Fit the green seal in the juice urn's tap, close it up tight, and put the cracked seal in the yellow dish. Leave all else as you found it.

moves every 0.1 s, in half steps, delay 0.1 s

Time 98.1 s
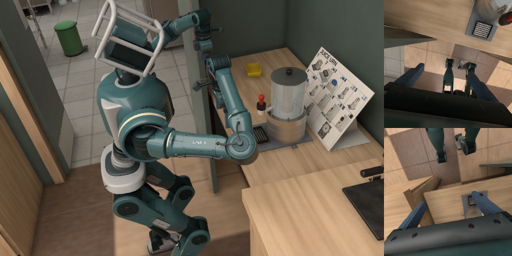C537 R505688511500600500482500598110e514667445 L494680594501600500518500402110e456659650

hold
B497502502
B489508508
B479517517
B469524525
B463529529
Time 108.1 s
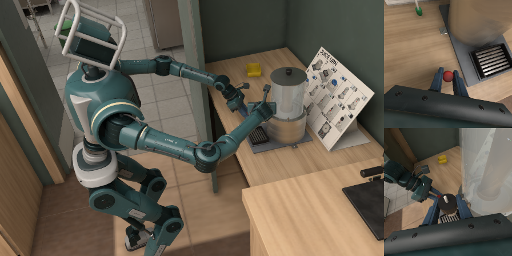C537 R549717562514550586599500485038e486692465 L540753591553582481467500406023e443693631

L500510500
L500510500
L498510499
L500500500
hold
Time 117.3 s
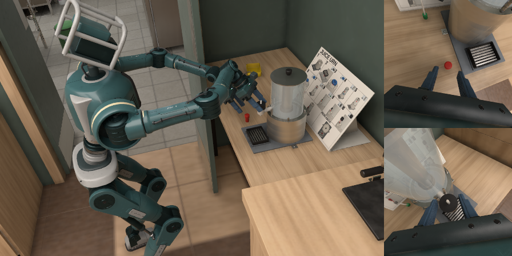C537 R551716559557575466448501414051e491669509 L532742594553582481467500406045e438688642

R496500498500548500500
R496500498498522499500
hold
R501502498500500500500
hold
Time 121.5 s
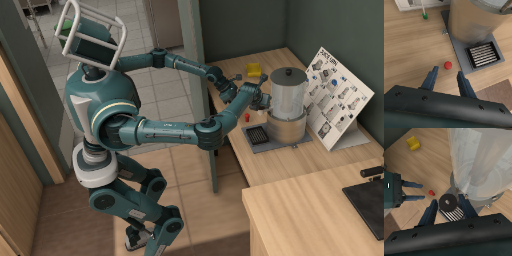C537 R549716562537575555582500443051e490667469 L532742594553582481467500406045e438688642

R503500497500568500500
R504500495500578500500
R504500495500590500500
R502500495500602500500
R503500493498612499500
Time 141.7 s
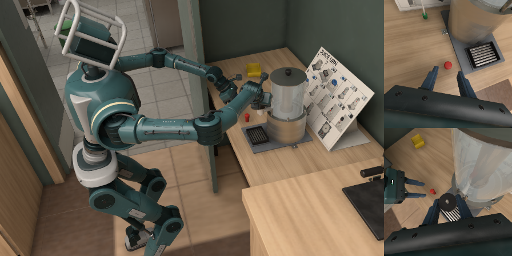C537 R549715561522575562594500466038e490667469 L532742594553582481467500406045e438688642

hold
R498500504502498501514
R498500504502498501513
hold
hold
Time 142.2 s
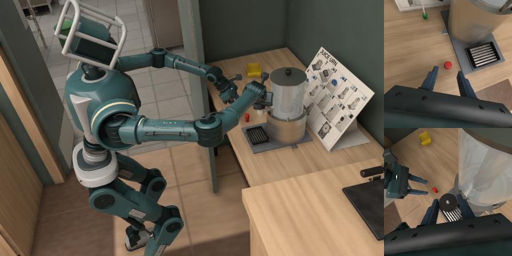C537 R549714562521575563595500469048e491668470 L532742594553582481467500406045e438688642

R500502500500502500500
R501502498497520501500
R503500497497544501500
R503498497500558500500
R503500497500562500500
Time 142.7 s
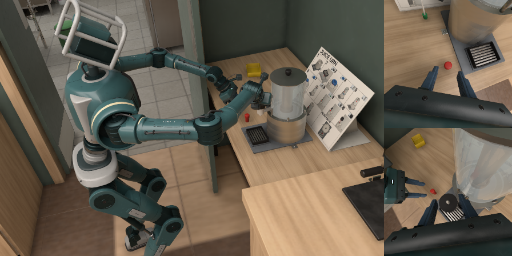C537 R549715562529575559589500455051e490665469 L532742594553582481467500406045e438688642

R503502499500562500500e502468525
R503500499500564500500
R504502495500574500500
R504500495498586499500
R504500495498598499500e506490599
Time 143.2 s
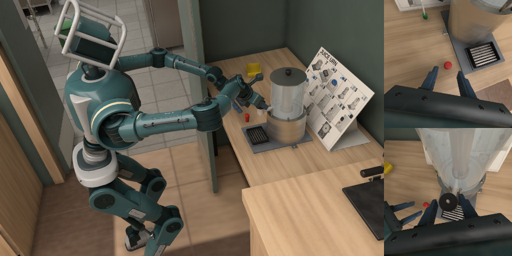C537 R550715561559575528543500410051e491656480 L532742594553582481467500406045e438688642

R503498493500608500500
R501498494501610498500
R498500495500602500500
R495502496498592499500
R495502496498578499500
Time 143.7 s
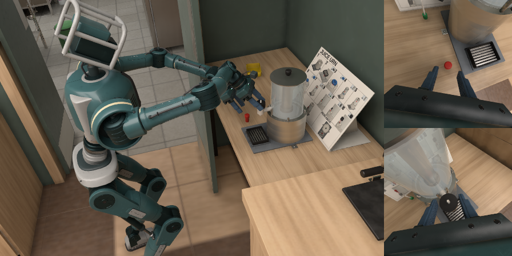C537 R551715560561575475462501408051e490658505 L532742594553582481467500406045e438688642

R496500498500566500500
R496500498500548500500
R496500498500524500500
hold
hold
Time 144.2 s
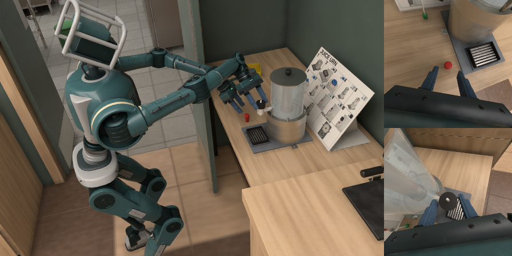C537 R549715559541575448421500438051e483666527 L532742594553582481467500406045e438688642

R502500501500500500500
hold
hold
hold
R500500500500500500460
R500500500500500500460
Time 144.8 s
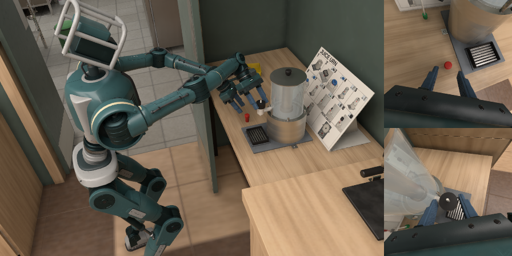C537 R549715559541575448421500439051e483666527 L532742594553582481467500406045e438688642

R500500500500500500460
R500500500500500500460
R502500501500500500490
R502500501500500500490
R502500501500490500490
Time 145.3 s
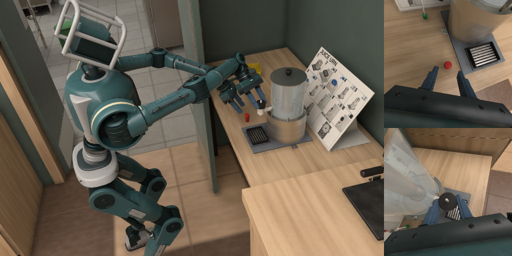C537 R549715559540575448421500439039e483666528 L532742594553582481467500406045e438688642

R504500502500468500500
R504500502500446500500
R505500504500430500500e531454402
R502500505502418501500
R502500505501406503500
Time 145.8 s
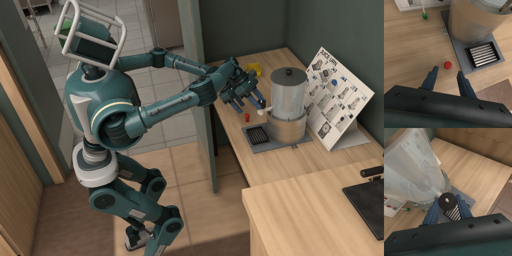C537 R550715559558575469452500412039e489659512 L532742594553582481467500406045e438688642

R501500507501394503500
R499500508501392503500
R496500509501398503500e497506389
R496500509502406501500e492502415
R494500508502418501500e491500441
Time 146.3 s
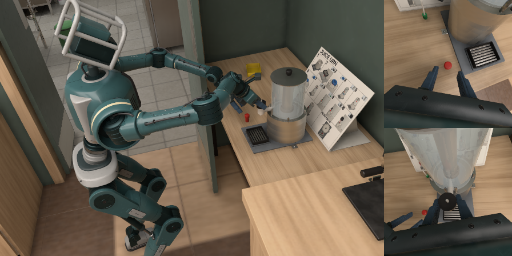C537 R550715561558575532548500413039e491656477 L532742594553582481467500406045e438688642

R494500508502432501500
R494500508502436501500
R494500508502438501500
R494498508502438501500
R492498507502444501500
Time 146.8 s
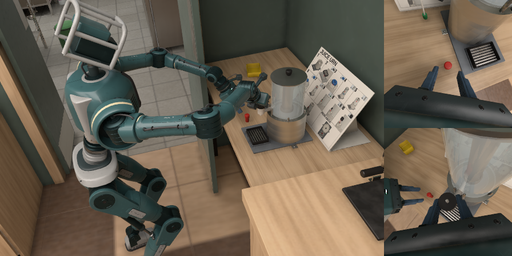C537 R550714561534575556586500449038e490660470 L532742594553582481467500406045e438688642

R494498508502466501500
R494498508502486501500
hold
hold
R495498506
R500500500500500500500
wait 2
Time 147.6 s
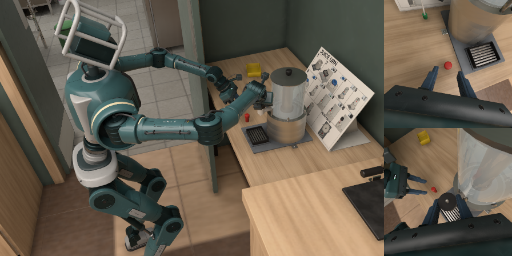C537 R549715561521575562595499468038e490666470 L532742594553582481467500406045e438688642

R499500502
R499500502500500500514
R499500502500500500513
hold
hold
R500500500500504500500
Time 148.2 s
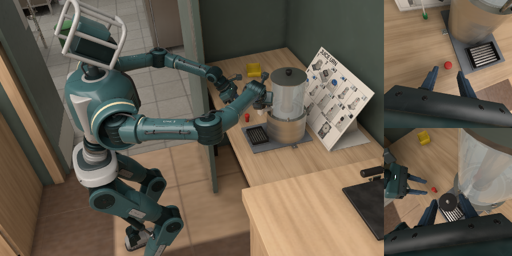C537 R549714562521575562595499468051e491666470 L532742594553582481467500406045e438688642

R499500502502526501500
R501500503502548501500
R502500501500558500500
R503500499500560500500
R503500499499562502500e503484523
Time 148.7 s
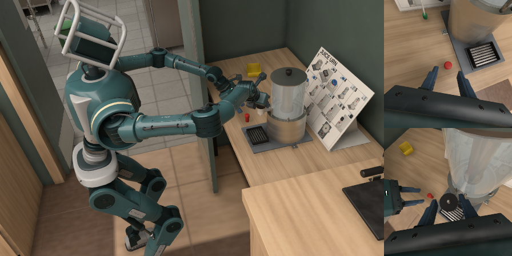C537 R550714562543575550576500435051e490657471 L532742594553582481467500406045e438688642

R503500497499566502500
R504502495500578500500
R505500494501586498500
R502500495500598500500
R503500493498610499500
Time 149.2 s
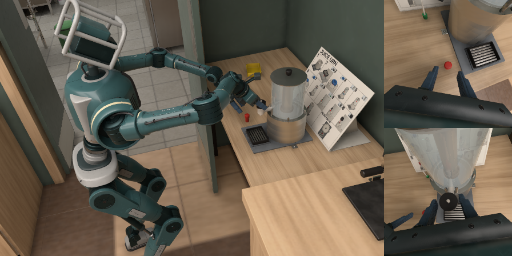C537 R550715561564575516524501403051e491656481 L532742594553582481467500406045e438688642

R501500494498610499500
R498500495498598499500
R496500494500588500500
R495500496500576500500
R496500498498564499500
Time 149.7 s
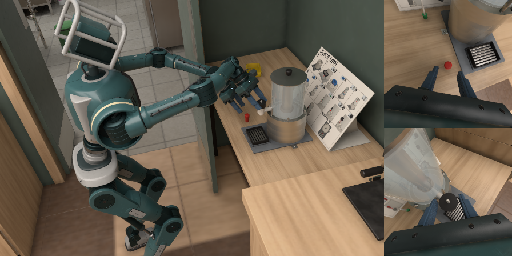C537 R550714559552575460439500421051e489660512 L532742594553582481467500406045e438688642

R498500499498542499500
R498500499501518498500
R502498496501504498500
hold
R502500501500500500460
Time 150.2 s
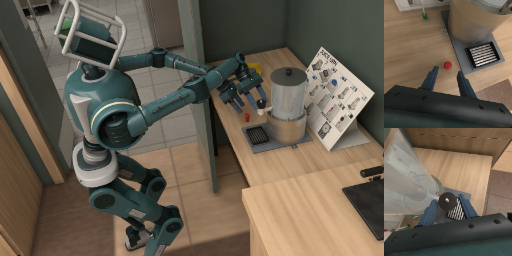C537 R549715559541575448421500439051e483666527 L532742594553582481467500406045e438688642

R502500501500500500460
R501500498500500500460
R503500499500500500461
hold
R504500502500486500500
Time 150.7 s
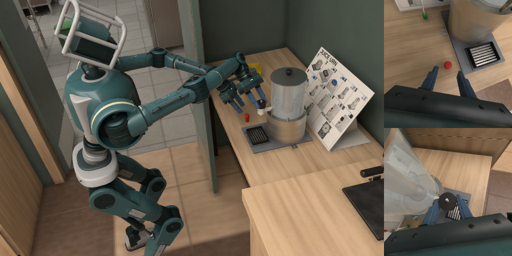C537 R550715559540575448421500439039e483666528 L532742594553582481467500406045e438688642

R504500502500464500500
R504500502500442500500
R504500502500426500500
R503500503500414500500e526460387
R504500506499402502500
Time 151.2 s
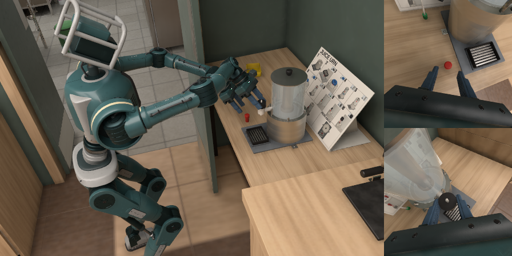C537 R550714560562575476463500407039e490658505 L532742594553582481467500406045e438688642

R501502507501392503500
R499502508501390503500
R499502508499398502500e495502395
R497502507501406503500e490498419
R495500506502420501500
